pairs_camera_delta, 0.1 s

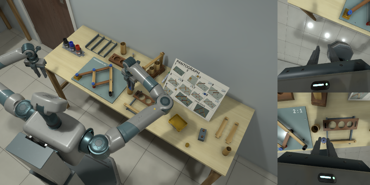R -56 -35 1680, 0 56 83, 68 60 -41, 23. L -689 -121 1679, -1 55 83, 100 9 -5, 36. Base. Camera 1534, 0 -55 -83

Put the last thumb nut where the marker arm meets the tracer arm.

R: position x=-66 y=-39 z=+44 rotation rx=+0.3 ry=-10.8 rz=-15.6 grip=-11 | L: position x=+0 y=+0 z=+0 | base forward=+0 left=+0 turn_left=+0.0
